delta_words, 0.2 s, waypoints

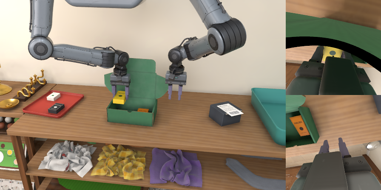R 160 521 1081, 0 100 0, 99 0 -16, 35. L -107 570 1176, 0 100 0, 99 0 -17, 57. Base. Camera 1544, 1 43 90, 100 -1 0

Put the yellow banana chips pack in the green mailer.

R left 1 tipaway 0 L right 15 near 3 cw 1 close 2 B500500500
